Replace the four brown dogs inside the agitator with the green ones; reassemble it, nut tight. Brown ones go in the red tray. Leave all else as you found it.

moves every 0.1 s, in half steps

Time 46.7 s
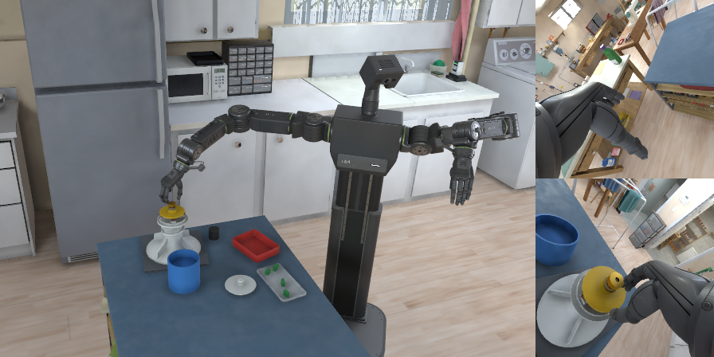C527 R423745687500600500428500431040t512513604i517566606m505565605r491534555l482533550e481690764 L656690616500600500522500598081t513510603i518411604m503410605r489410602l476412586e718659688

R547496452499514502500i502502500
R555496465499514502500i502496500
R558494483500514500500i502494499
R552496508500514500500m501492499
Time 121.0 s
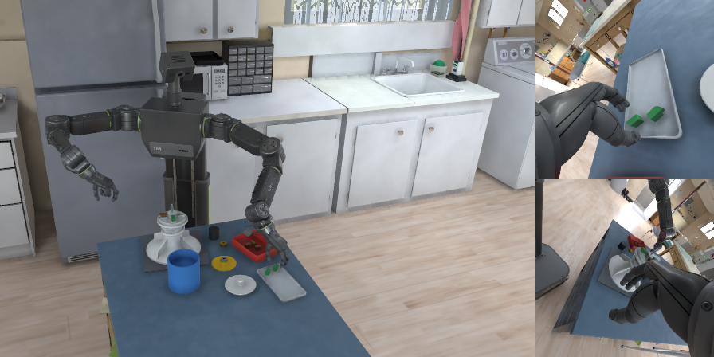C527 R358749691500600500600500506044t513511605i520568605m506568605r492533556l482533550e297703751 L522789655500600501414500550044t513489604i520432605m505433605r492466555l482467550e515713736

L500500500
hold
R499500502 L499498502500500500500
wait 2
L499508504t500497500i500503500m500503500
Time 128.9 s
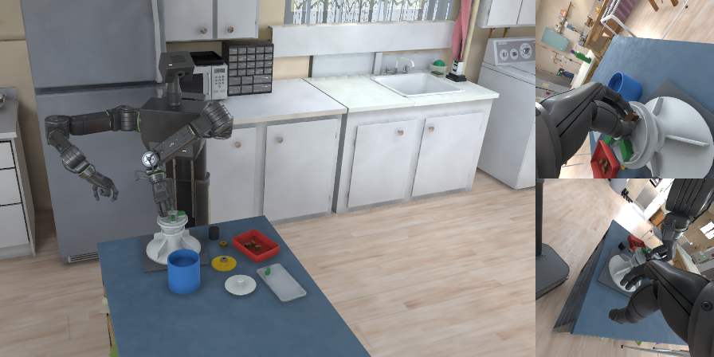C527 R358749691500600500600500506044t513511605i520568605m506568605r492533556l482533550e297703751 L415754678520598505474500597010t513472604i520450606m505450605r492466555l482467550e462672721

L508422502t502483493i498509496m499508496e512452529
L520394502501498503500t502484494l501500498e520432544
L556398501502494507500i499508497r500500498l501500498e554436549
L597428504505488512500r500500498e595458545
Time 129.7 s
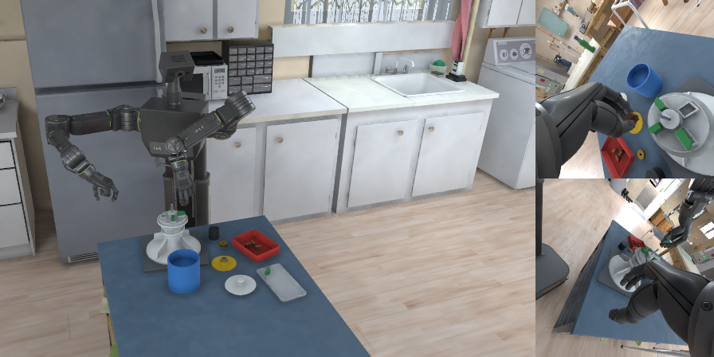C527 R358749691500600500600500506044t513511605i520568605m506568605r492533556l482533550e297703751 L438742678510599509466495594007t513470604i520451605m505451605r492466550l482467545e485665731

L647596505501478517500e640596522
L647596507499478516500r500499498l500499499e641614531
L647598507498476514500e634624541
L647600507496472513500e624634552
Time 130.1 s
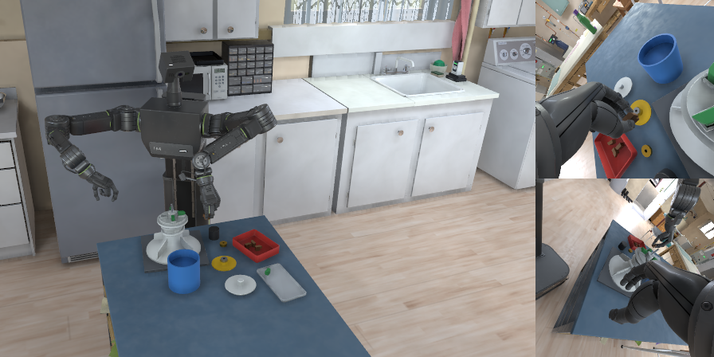C527 R358749691500600500600500506044t513511605i520568605m506568605r492533556l482533550e297703751 L459757678499599510456491589007t513470604i520451605m505451605r492466548l482467544e507680735

L647600507492468512500e611634565
L646602509489464509500e594622572
L646602511484460505500e572610569
L641602512480458502500e555592564
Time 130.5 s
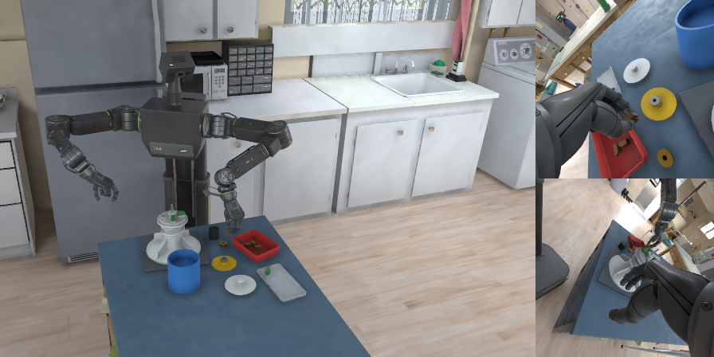C527 R358749691500600500600500506044t513511605i520568605m506568605r492533556l482533550e297703751 L481773679492600505442491581007t513470604i520451605m505451605r492466548l482466544e523699745

L631602510482458498500e539574550
L617598508482460496500
L582586507486472498500
L547568504e499534502
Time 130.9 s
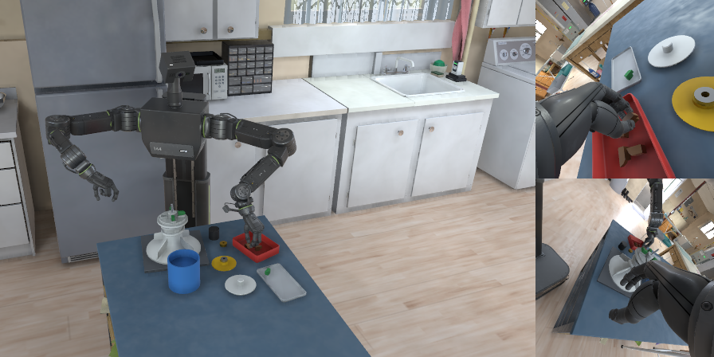C527 R358749691500600500600500506044t513511605i520568605m506568605r492533556l482533550e297703751 L500788680492600494426498567007t513470604i520451605m505451605r492466548l482466544e528709752

L520542504496492499500e496524494
hold
hold
L499502502
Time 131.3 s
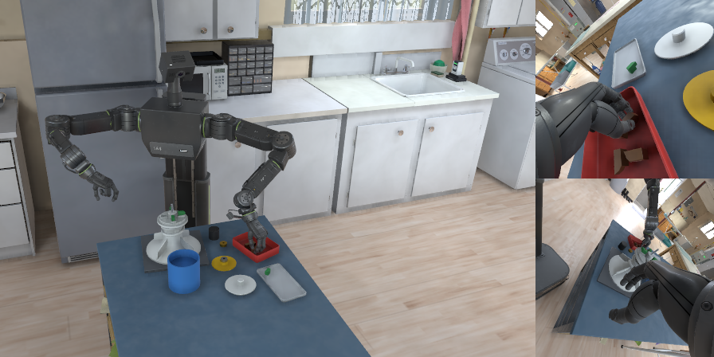C527 R358749691500600500600500506044t513511605i520568605m506568605r492533556l482533550e297703751 L502793680493599493424499565007t513470604i520451605m505451605r492466548l482466544e527712752

hold
hold
L499498502t501489496i499507498m500505498r500499499l500499499
Lt500496499i500502499m500502499r500499500l500499500
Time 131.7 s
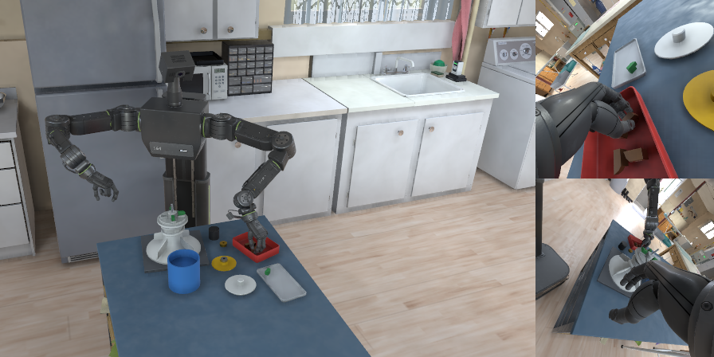C527 R358749691500600500600500506044t513511605i520568605m506568605r492533556l482533550e297703751 L502793680493599493424499565007t513470604i520451605m505451605r492465548l482466544e527712752

Lt500501500i500499500m500499500r500501500l500500501
Lt500501500m500499500r500501500l500501501
Lt500502500i500498500m500498500
L499494502t500502500i500498500m500498500
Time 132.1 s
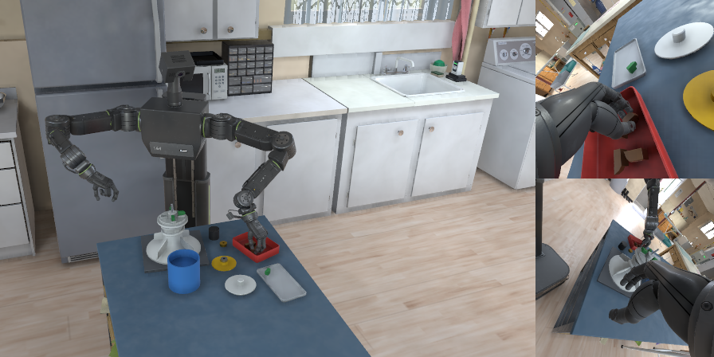C527 R358749691500600500600500506044t513511605i520568605m506568605r492533556l482533550e297703750 L502793680493599493424499565012t512473604i520449605m505449605r492466548l482467544e527712752

L497478501t500506500i500494500m500494500r500500501
L501460496t500511500i500489500m500489500r500500503l501500503
L512448470506492494500t500514500i500486500m500486500r500501503l501501503
L524446438512484487500r500500505l500500502
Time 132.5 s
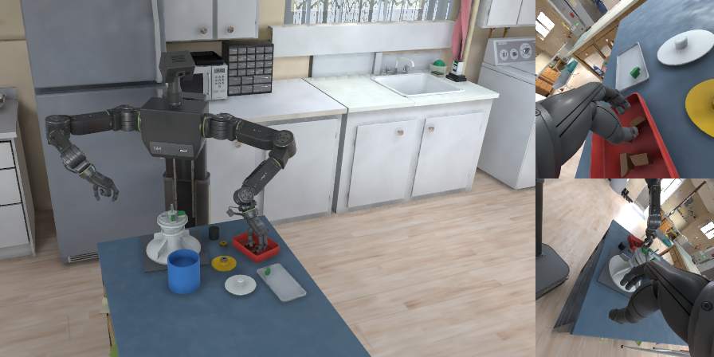C527 R358749691500600500600500506044t513511605i520568605m506568605r492533556l482533550e297703751 L503788678494600494423500564036t512485604i520436605m505436605r492467551l482467547e528711753

L537460403523476482500l500500501
L545474378528470479500l500500501
L551494367532468479500r500500502e378504362
L550506369531468481500l500500501
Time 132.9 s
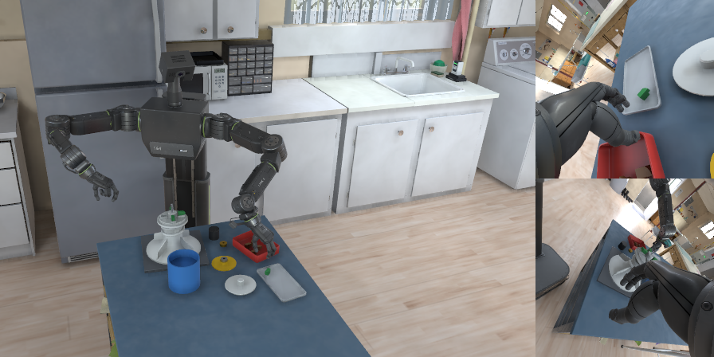C527 R358749691500600500600500506044t513511605i520568605m506568605r492533556l482533550e297703750 L510785663503600506415499553043t512488604i520433605m505433605r492466554l482467548e517710737

L537520396524474485500l500500501
L525530428516482488500m501499500l500500501
L512528462l500500502
hold
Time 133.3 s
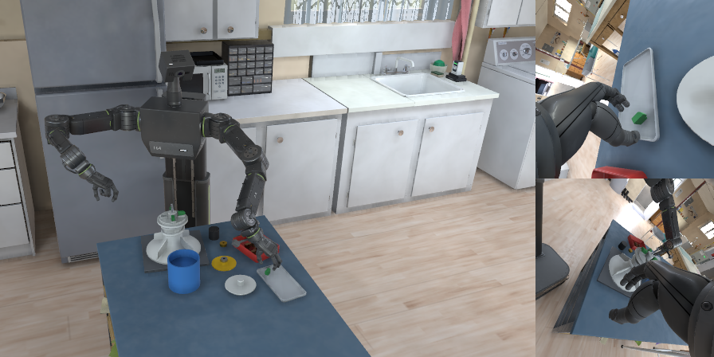C527 R358749691500600500600500506044t513511605i520568605m506568605r492533556l482533550e297703751 L515788649508598519410499543044t512489604i520433605m505432605r492466555l482467549e499716723

hold
Lr499500501
hold
hold
hold
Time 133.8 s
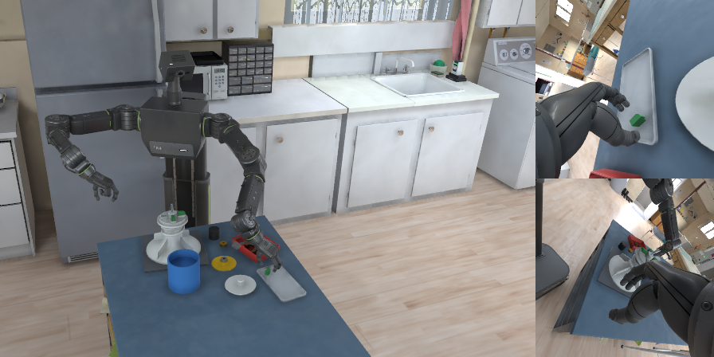C527 R358749691500600500600500506044t513511605i520568605m506568605r492533556l482533550e297703751 L516790648509598519410500543044t512489604i520433605m506432605r491466556l482467550e496718722

hold
L499498504
L498498506
hold
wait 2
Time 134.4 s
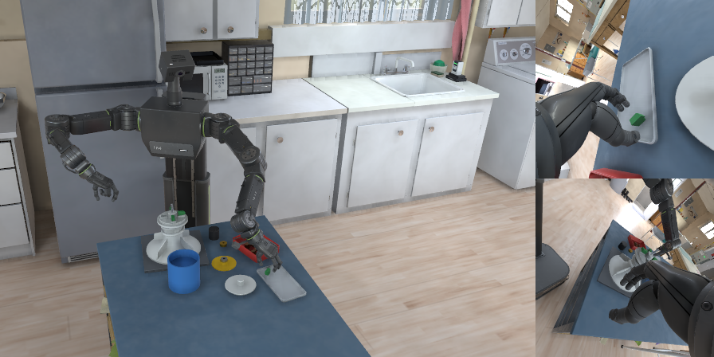C527 R358749691500600500600500506044t513511605i520568605m506568605r492533556l482533550e297703751 L515790649509598519410500543044t512489604i520433605m506432605r491466556l482467550e497718722

hold
L497508503500498500500t500495500i500505500m500505500
L497516503t500489500i500510500m500510500
L497520503500496500500t500488500i500512500m500512500
L499518504t500490500i499512500m500512500
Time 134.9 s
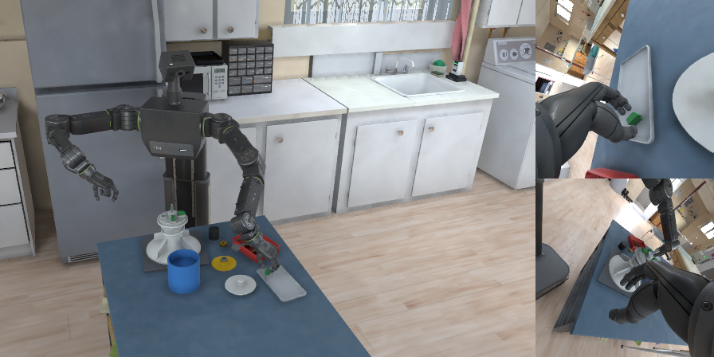C527 R358749691500600500600500506044t513511605i520568605m506568605r492533556l482533550e297703751 L515792649509598519409500541023t512478604i520443605m506442605r491466556l482467550e496719721

L499514504t500491500i499511500m500511500
Lt500492500i500505500m500505500
Lt500498500i500504500m500505500
L499496504t500501500i500501500m500501500
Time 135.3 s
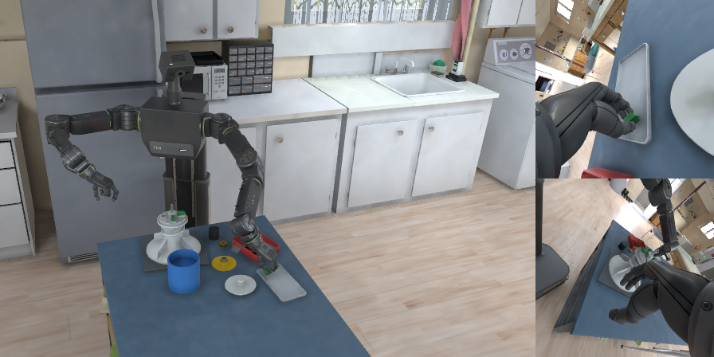C527 R358749691500600500600500506044t513511605i520568605m506568605r492533556l482533550e297703751 L515793649509598519409500541010t512473604i520450606m506450605r491466556l482467550e494720721

L492480506499502502500t501495498i499504498m499504498r500500499l501500499
L480460510497506501500t502487495i499507497m499506497r500500497l501500498
L445438522490518505500t502483494i499508497m499507497
L408424538485530508500l501500498e574428538
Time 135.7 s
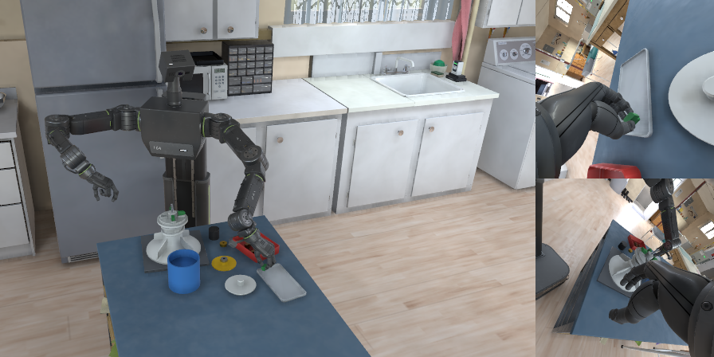C527 R358749691500600500600500506044t513511605i520568605m506568605r492533556l482533550e297703751 L511788650508598516411500545008t513471603i520452605m505451605r491467553l482467548e498717723

Re503504497 L373416550482540511500i498508497m500507497r500500498l501500498e572428544
L350414557484546512500r500500498e553432538
L341412558487546508500r500500498l500500498e526430523
L336410555491544508500r500500498l500500498e498424506
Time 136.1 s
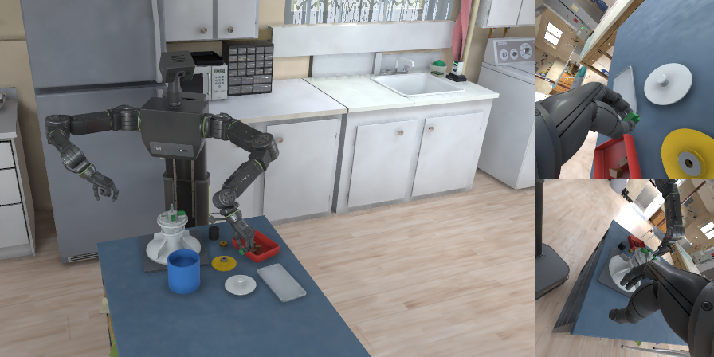C527 R358749691500600500600500506044t513511605i520568605m506568605r492533556l482533550e297703751 L489775657506600506423501564007t513471604i519452605m506451605r492467551l482467546e508706729

L336406553497542503500e471412491
L336404553502540501500r500499498l500500498e449404482
L339402551505540497500e431392480
L341400550508538496500e412384480
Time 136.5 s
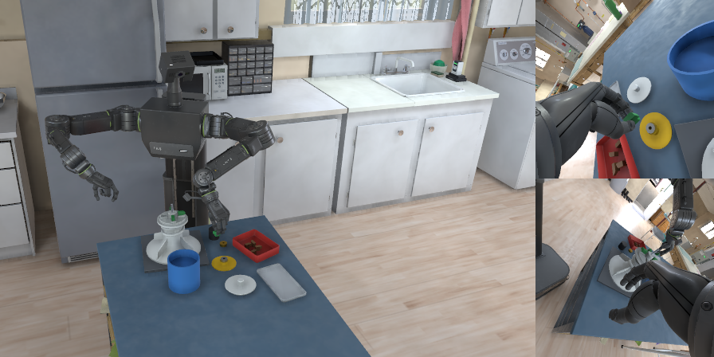C527 R358749691500600500600500506044t513511605i520568605m506568605r492533556l482533550e297703751 L465761664507600504439501579007t513471604i519452605m506451605r492466549l482467544e503692728

L342398548509536492500t501485495r500499498l500499499e394378485
L342398548507536492500e378376495
L342398548507536490500e371386503
L342402548507536490500e365394514
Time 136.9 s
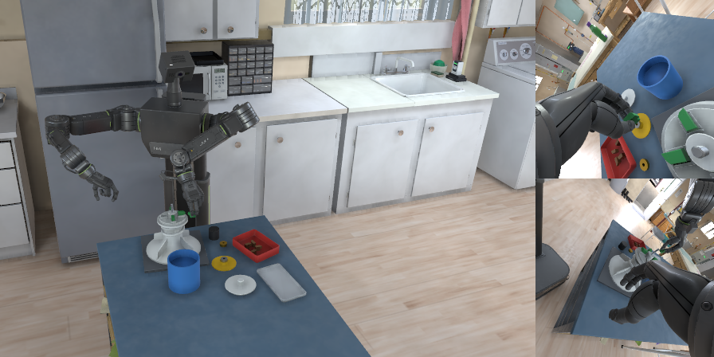C527 R358749691500600500600500506044t513511605i520568605m506568605r492533556l482533550e297703751 L441746671512599506455501589007t512471604i519452605m506451605r492465547l482466543e487673726

L338420547506536489500e367422510
L341452546506536489500e377460498
L375514538505528491500
L416566526504518495500
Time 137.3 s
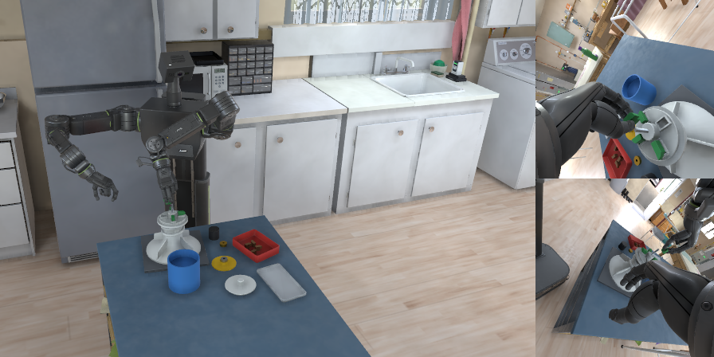C527 R358749691500600500600500506044t513511605i520568605m506568605r492533556l482533550e297703751 L419740677519598506470500596007t512471604i519452605m506451605r492465547l482466543e468664727

L457586516
L483574507
L496546505
hold
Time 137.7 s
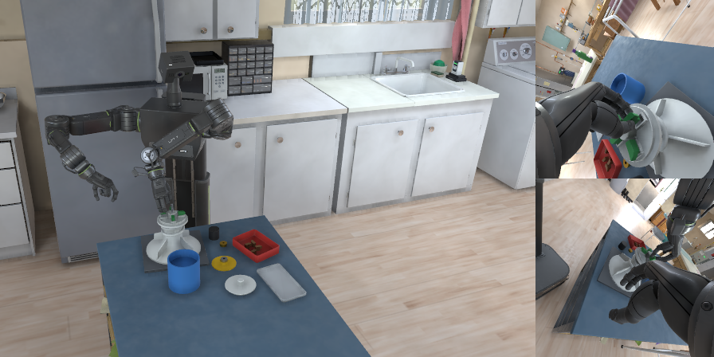C527 R358749691500600500600500506044t513511605i520568605m506568605r492533556l482533550e297703751 L415751678520598506473500596007t512471604i519452605m506451605r492465547l482466543e462670723

hold
hold
hold
hold
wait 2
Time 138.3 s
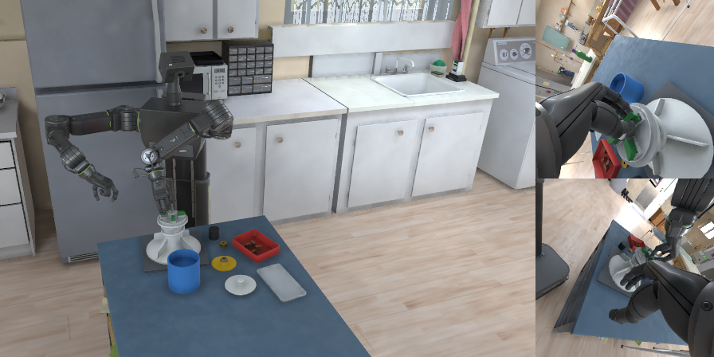C527 R358749691500600500600500506044t513511605i520568605m506568605r492533556l482533550e297703751 L415752678520598506473500596007t512471604i519452605m506451605r492465547l482466543e462671722

L504500501
L506500502
hold
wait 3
L502500501498500499500
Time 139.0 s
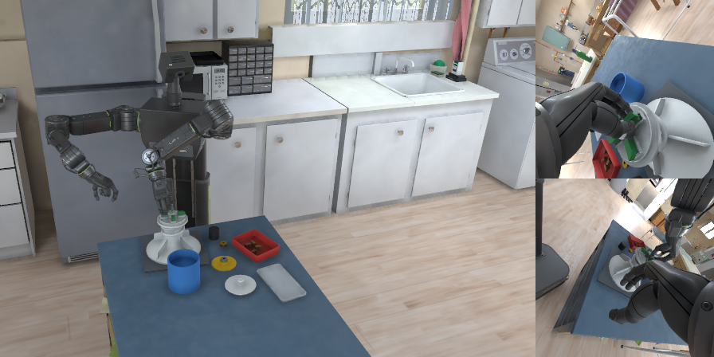C527 R358749691500600500600500506044t513511605i520568605m506568605r492533556l482533550e297703751 L415752678520598506473500596007t512471604i519452605m506451605r492465547l482466543e463671722

L504502499499500497500
L504508499
L504512501499500497500
L501514503
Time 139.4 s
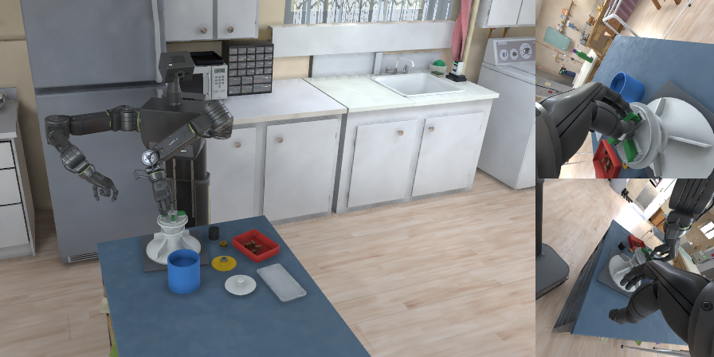C527 R358749691500600500600500506044t513511605i520568605m506568605r492533556l482533550e297703751 L416753678521598505473501596007t512471604i519452605m506451605r492465547l482466543e462671722

L501514503
L501510503
hold
hold
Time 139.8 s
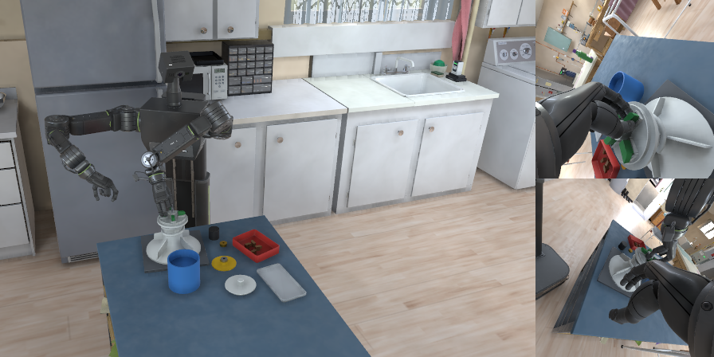C527 R358749691500600500600500506044t513511605i520568605m506568605r492533556l482533550e297703751 L416755678521598505473501596007t512471604i519452605m506451605r492465547l482466543e461672721

Lt501485495i499507498m499508496r500499499l500499500
hold
hold
Lt500493497i500504498m500504498
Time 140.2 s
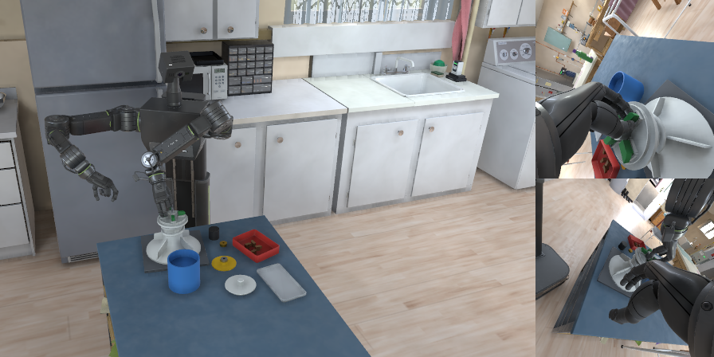C527 R358749691500600500600500506044t513511605i520568605m506568605r492533556l482533550e297703751 L416755678521598505473501596007t512471604i520452605m505451605r492464547l481465543e461672721

L503496503t500500499i500500499m501500500r500501500l500501500
Lt500501500i500499500m500499500
Lt500501500i499498500m500498500
L501498503t500502500i500498500m500498500
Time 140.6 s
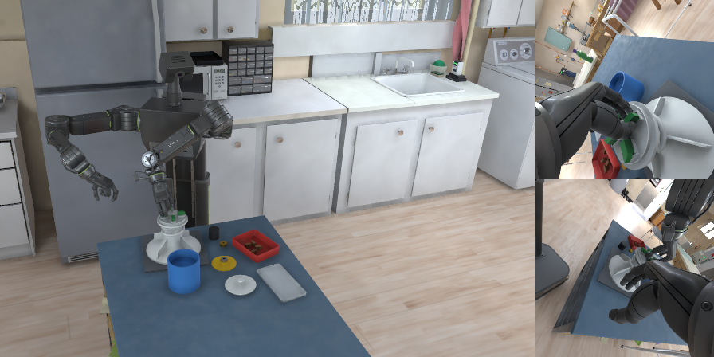C527 R358749691500600500600500506044t513511605i520568605m506568605r492533556l482533550e297703751 L416755678521598505473501596012t512474604i520450605m506449605r492465547l481466543e462672721

L501496503t500502500i500497500m500497500
L502482501t500508500i500491500m500491500r500500503l501501502
L508466501499502502500t500513500i500486500m500486500r500501503l501501504e512480510
L537456495502518507500t500518500i500482500m500482500r500501506e559474519
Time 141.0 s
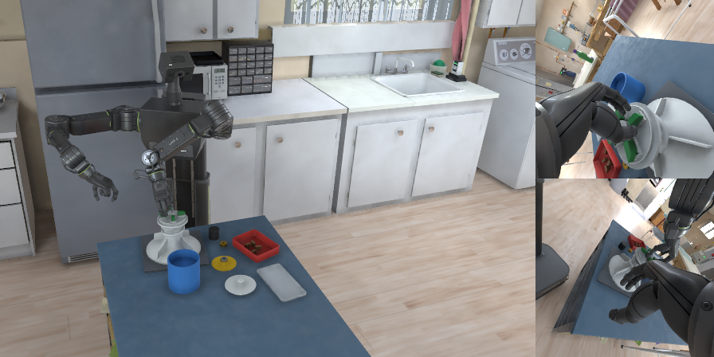C527 R358749691500600500600500506044t513511605i520568605m506568605r492533556l482533550e297703751 L416752678521598505473501596032t512483604i520439605m506438605r492466550l482467546e462671722

L573456488504538514500t500519500i500481500m500482500e619482528
L616474480507562519500t500513500l500500501e697528534
L645496473509578524500i500493500r500500502l500500501e744588544
L662526468512588523500m499497500r500500502l500500501e747630560
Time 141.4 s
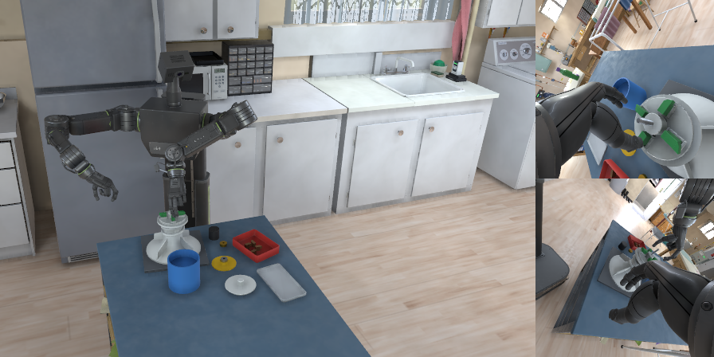C527 R358749691500600500600500506044t513511605i520568605m506568605r492533556l482533550e297703751 L431748674513599504504495600063t512498604i520423605m506424605r492467554l482467547e486672726

L665550464510590520500l500500501e710646571
L658576465507588517500l500500501
L645598467504584514500r500500501l500500501
L629618470500580513500l501500502
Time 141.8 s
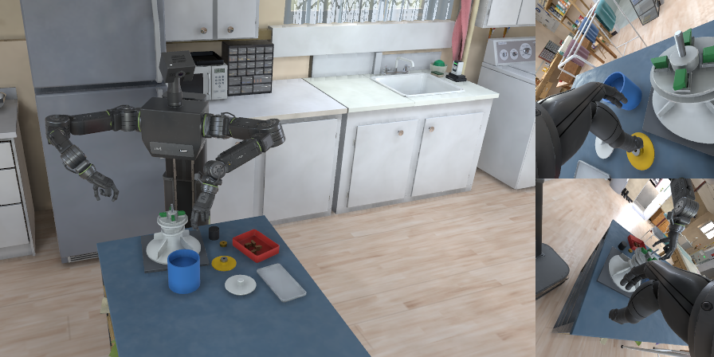C527 R358749691500600500600500506044t513511605i520568605m506568605r492533556l482533550e297703751 L454760669505600506549492587064t512498604i520423605m505422605r492467555l482467549e514692736

L614630471496574511500
L599638473493566510500
L583638476489556507500
L562618482489544507500
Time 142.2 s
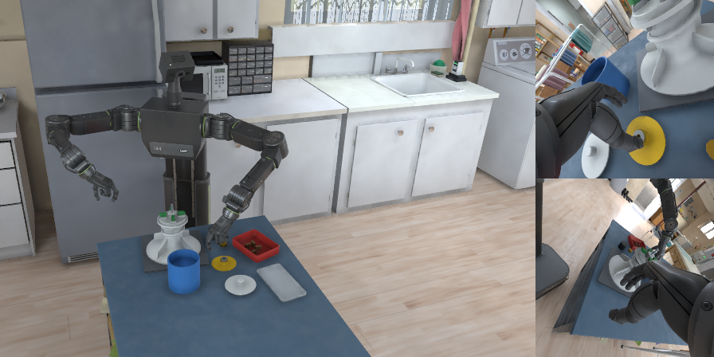C527 R358749691500600500600500506044t513511605i520568605m506568605r492533556l482533550e297703751 L469781664501600503575497566064t512499604i520423605m505422605r492467556l482467550e518707739

L543592491492532506500
L524556497495520503500
hold
L504510501
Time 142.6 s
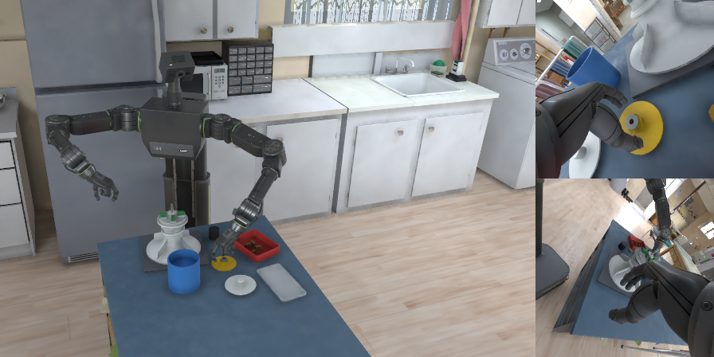C527 R358749691500600500600500506044t513511605i520568605m506568605r492533556l482533550e297703751 L473790663500600501582500557064t512499604i520423605m505422605r492467556l482467550e517716738

L499502502498502499500
hold
hold
L500510500t500495500i500503500m500503500
L503522499t500489500i500509500m500508500
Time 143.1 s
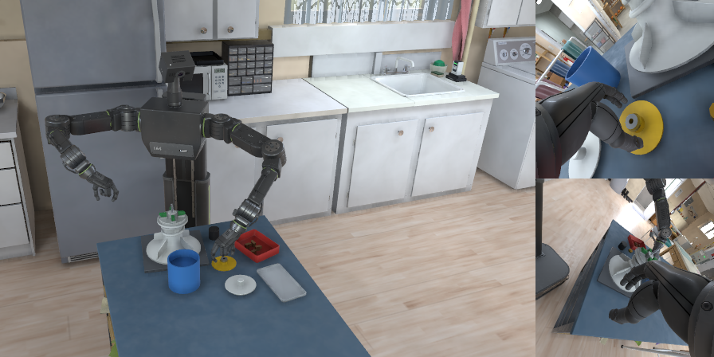C527 R358749691500600500600500506044t513511605i520568605m506568605r492533556l482533550e297703751 L473791663500600500582500557062t512498604i520423605m505423605r492467556l483467550e517716738

L503528499t500486500i500512500m500512500e487512488
L500526500t500487500i500512500m500512500
Lt500489500i500512500m500512500
L499508502t500491500i500512500m500512500
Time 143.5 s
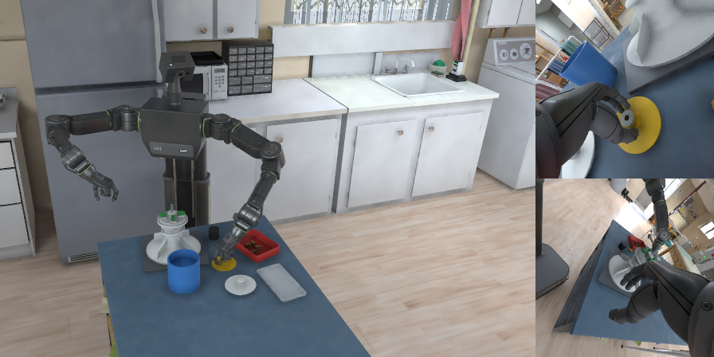C527 R358749691500600500600500506044t513511605i520568605m506568605r492533556l482533550e297703751 L473794663500600500582500557036t512484604i520436605m505435605r492467556l483467550e516718737

Lt500491500i500510500m500511500
L499498504t500502500i500501500m500501500
L497482503t501494499i499502499m500501499r500500499l500500499
L492460506t502487496i499505498m500504497r500500498l500500498
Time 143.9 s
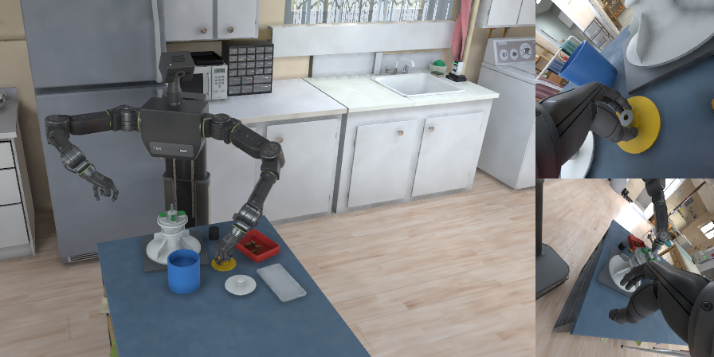C527 R358749691500600500600500506044t513511605i520568605m506568605r492533556l482533550e297703751 L473795663500600500582500557028t512482605i520442606m505442606r492467556l482467550e516718737

L478420510500498500500t502481495i499508498m500507497r500500497
L461384517498496499500t502483495l500500498
L443358522499494497500t501483495i499511497m500509497r500500497l501500498e512426514
L431344524499494497500e510420514
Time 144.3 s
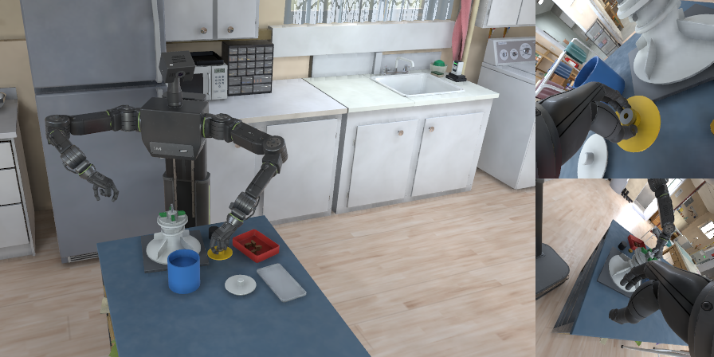C527 R358749691500600500600500506044t513511605i520568605m506568605r492533556l482533550e297703751 L470784664500600500582500557025t513479604i520441606m505442605r492467553l482467548e519711739

L424340528501492498500t501484496r500500498l500500498e503420509
L417340530500492500500r500500498l500500498e496426505
L409344534500492500500e486426498
L397354539500490500500t502483495r500500498l500499498
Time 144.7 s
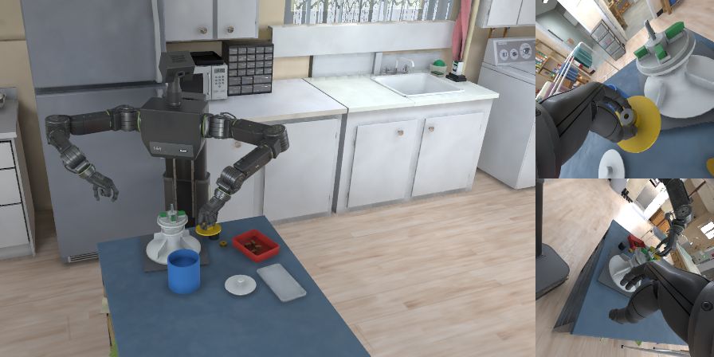C527 R358749691500600500600500506044t513511605i520568605m506568605r492533556l482533550e297703751 L457757668501600499579500561025t512480604i520442605m505443605r492467550l482467545e519699740

L381374544502488501500
L367398550502486501500
L358432551501486503500r499499499l500499499
L361462552501486503500e432444457
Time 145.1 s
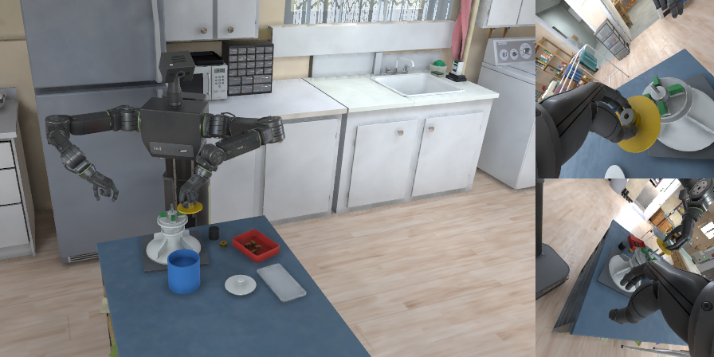C527 R358749691500600500600500506044t513511605i520568605m506568605r492533556l482533550e297703751 L438740675501600500575499566025t513480604i520442605m505443605r492467549l482466544e513688737

L390490542
L425506531499492502500
L460510519499496502500m500507498r500499499
hold
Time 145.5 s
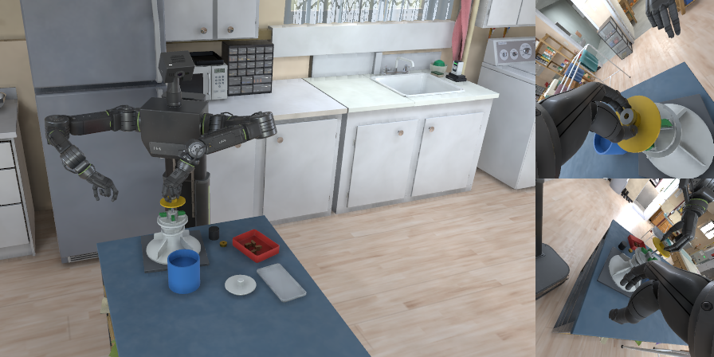C527 R358749691500600500600500506044t513511605i520568605m506568605r492533556l482533550e297703751 L424739680501600500572500570025t513480604i520442605m505443605r491466548l482465543e506683732

hold
Lt501488497i499507498m500505498r500499499
hold
Lr500499500
Lr500499500
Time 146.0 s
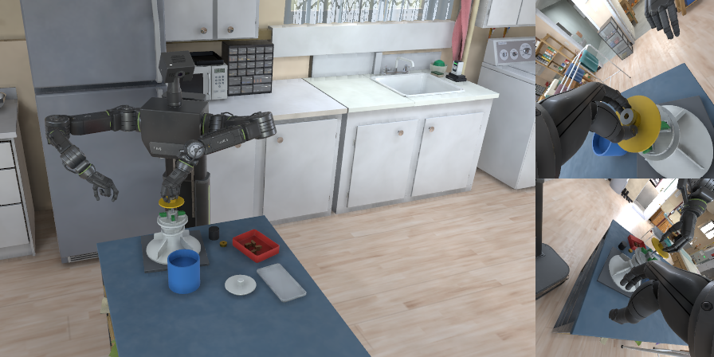C527 R358749691500600500600500506044t513511605i520568605m506568605r492533556l482533550e297703751 L423740680500600500571500570025t513480604i520442605m505443605r492464547l482465543e505683732

hold
L499500502
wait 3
L502502501
L504506499
L504510499
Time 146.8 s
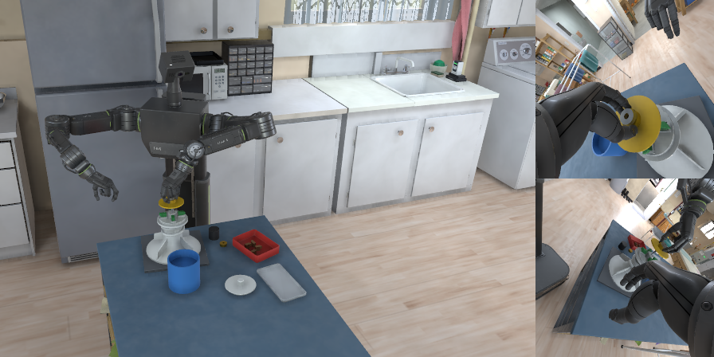C527 R358749691500600500600500506044t513511605i520568605m506568605r492533556l482533550e297703751 L423740680500600500571500570025t513480604i520442605m505443605r492464547l482465543e505684732

L502510501
L501512503
L499512502
hold
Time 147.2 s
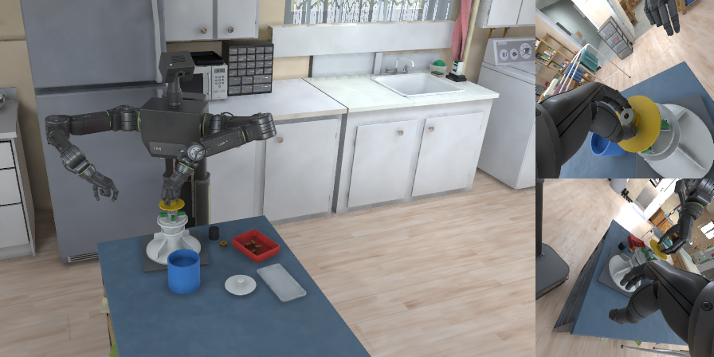C527 R358749691500600500600500506044t513511605i520568605m506568605r492533556l482533550e297703751 L423742679500600500571500570025t513480604i520442605m505443605r492464547l482465543e505684731

hold
hold
L501500503
hold
hold
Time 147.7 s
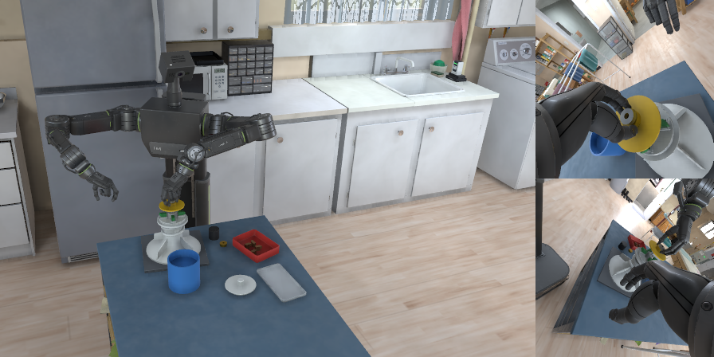C527 R358749691500600500600500506044t513511605i520568605m506568605r492533556l482533550e297703751 L423743679500600500571500570025t513480604i520442605m505443605r492464547l482465543e505685731

L501508503
L501516503
L503524503
L501526503
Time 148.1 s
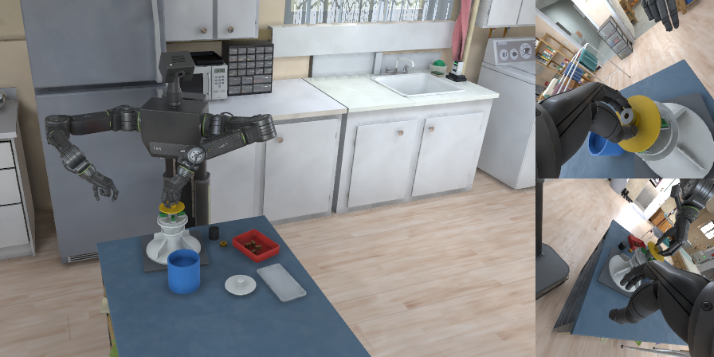C527 R358749691500600500600500506044t513511605i520568605m506568605r492533556l482533550e297703751 L424746679500600500571500570025t513480604i521442605m505443605r492464547l482465543e505686731

L501530503
L501532503
L501524503
hold
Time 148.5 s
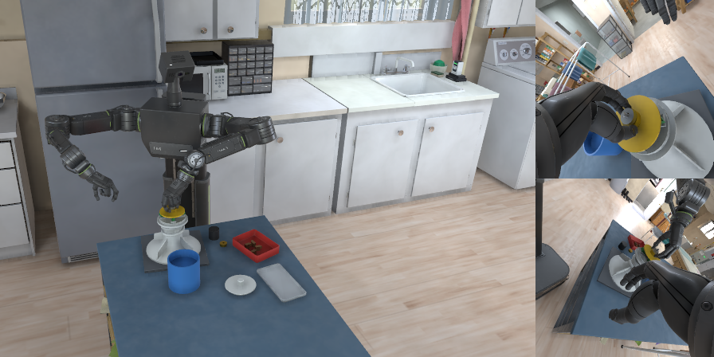C527 R358749691500600500600500506044t513511605i520568605m506568605r492533556l482533550e297703751 L424750679500600500571500570025t513480604i521442605m505443605r492464547l482465543e505688730

L501506504
hold
hold
hold
Lt500491498i499506499m500504499
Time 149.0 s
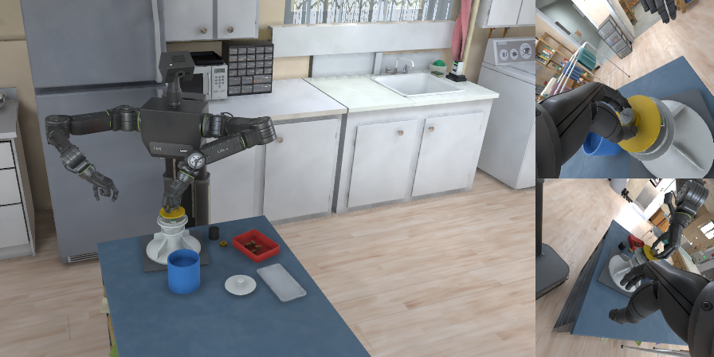C527 R358749691500600500600500506044t513511605i520568605m506568605r492533556l482533550e297703751 L424750680500600500571500570025t513480604i521442605m505443605r492464547l482465543e505688730

L500498500t500497500i500502500m500501500
Lt500501500i500499500m500499500
Lt500501500i500499500m500499500
Lt500501500i500498500m500498500
L501496503t500502500i500497500m500497500
